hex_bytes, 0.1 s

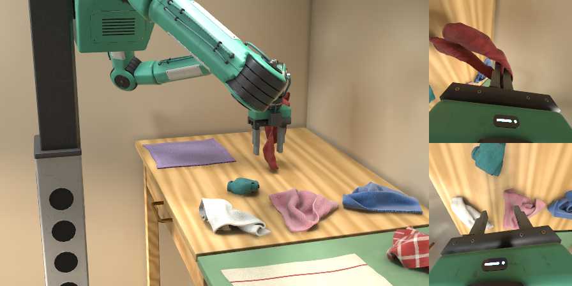R 149 538 1665, -2 100 -2, 93 2 36, 61. L 205 457 1986, 85 52 -9, 53 -84 11, 4. Base. Camera 846, 0 30 95, 100 0 0

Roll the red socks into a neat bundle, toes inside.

80080080080080080071C76A82D7EB8047E1827FD6800800800
